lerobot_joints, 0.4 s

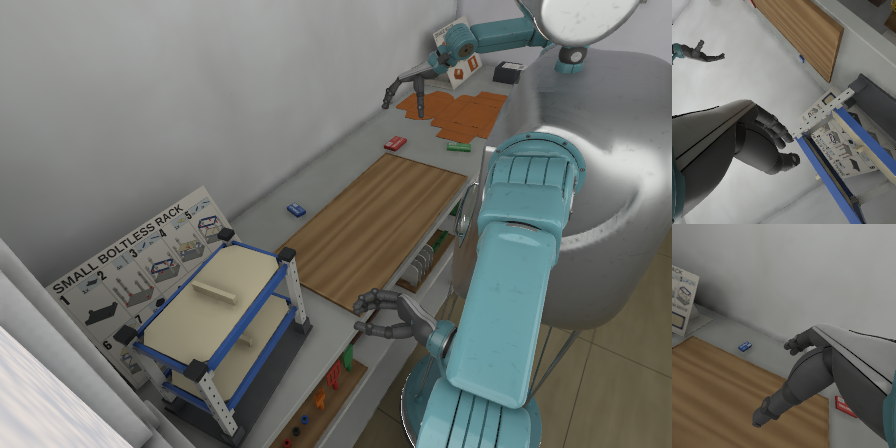R joints 57 91 -54 133 69 -50 67, 412 -301 354, 8 39 -92, 99 -15 2, 96, tips 15 -12 123, 21 106 124, 4 106 125. L joints -7 78 -81 132 -98 -82 40, 250 319 229, 88 46 -5, -47 88 -4, 20, tips 16 -30 125, 21 -65 126, 4 -65 126. Torso joints 405. Base. Camera 53 701 835, 40 -65 -65, -88 -48 -6
{"right_j1.pos": 56.9, "right_j2.pos": 90.9, "right_j3.pos": -53.6, "right_j4.pos": 133.3, "right_j5.pos": 68.9, "right_j6.pos": -50.2, "right_j7.pos": 67.0, "right_grip.pos": 100, "right_thumb_x.pos": 15.1, "right_thumb_y.pos": -12.0, "right_thumb_z.pos": 123.1, "right_index_x.pos": 21.2, "right_index_y.pos": 105.6, "right_index_z.pos": 124.3, "right_middle_x.pos": 4.1, "right_middle_y.pos": 106.3, "right_middle_z.pos": 125.3, "left_j1.pos": -7.4, "left_j2.pos": 78.2, "left_j3.pos": -81.1, "left_j4.pos": 132.5, "left_j5.pos": -97.6, "left_j6.pos": -81.9, "left_j7.pos": 39.8, "left_grip.pos": 20, "left_thumb_x.pos": 15.6, "left_thumb_y.pos": -30.3, "left_thumb_z.pos": 124.7, "left_index_x.pos": 20.8, "left_index_y.pos": -65.1, "left_index_z.pos": 125.9, "left_middle_x.pos": 4.4, "left_middle_y.pos": -64.8, "left_middle_z.pos": 125.6, "t1.pos": 404.8, "forward.pos": 0.0, "left.pos": 0.0, "turn_left.pos": 0.0}

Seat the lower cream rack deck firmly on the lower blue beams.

{"right_j1.pos": 56.9, "right_j2.pos": 90.9, "right_j3.pos": -53.6, "right_j4.pos": 133.3, "right_j5.pos": 68.8, "right_j6.pos": -50.2, "right_j7.pos": 67.0, "right_grip.pos": 100, "right_thumb_x.pos": 15.0, "right_thumb_y.pos": -12.0, "right_thumb_z.pos": 123.1, "right_index_x.pos": 21.2, "right_index_y.pos": 105.6, "right_index_z.pos": 124.3, "right_middle_x.pos": 4.0, "right_middle_y.pos": 106.3, "right_middle_z.pos": 125.3, "left_j1.pos": -7.4, "left_j2.pos": 78.0, "left_j3.pos": -81.1, "left_j4.pos": 132.0, "left_j5.pos": -98.1, "left_j6.pos": -82.2, "left_j7.pos": 40.0, "left_grip.pos": 26, "left_thumb_x.pos": 15.6, "left_thumb_y.pos": -24.3, "left_thumb_z.pos": 124.7, "left_index_x.pos": 20.8, "left_index_y.pos": -69.1, "left_index_z.pos": 125.9, "left_middle_x.pos": 4.4, "left_middle_y.pos": -68.8, "left_middle_z.pos": 125.6, "t1.pos": 404.8, "forward.pos": 0.0, "left.pos": 0.0, "turn_left.pos": 0.0}
